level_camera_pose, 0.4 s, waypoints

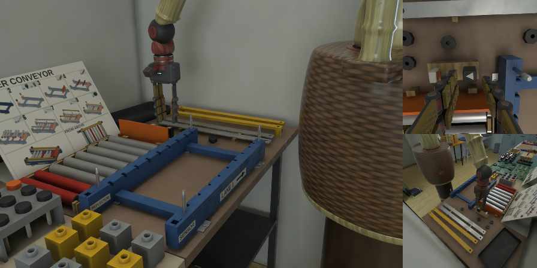R -121 388 1165, 1 100 0, 87 -1 -49, 40. Base. Camera 487, -1 36 93, 100 2 0
R470597541501600500587499451040 B500500500

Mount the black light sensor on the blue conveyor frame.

R470599541500600500587500451040
